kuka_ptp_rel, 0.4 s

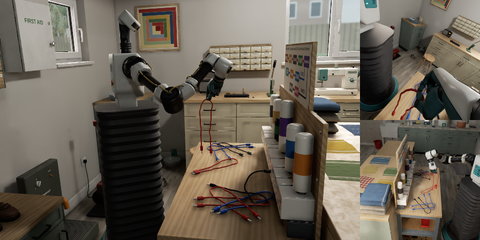R joints 27 59 112 110 -106 -28, 361 -313 332, -26 7 -96, 27 96 0, 0, tips 18 36 107, 19 50 108, 7 45 63, -10 43 56, -22 42 51. Torso joints 425. Base. Camera -278 -1773 593, 30 93 -22, 95 -32 -4

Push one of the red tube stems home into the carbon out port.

PTP_REL {A1 0.91, A2 -1.81, A3 1.01, A4 -1.11, A5 -1.14, A6 1.95}
GRIP(0.5)
SET_base({forward 19.8, left 69.2, turn_left -6.47})
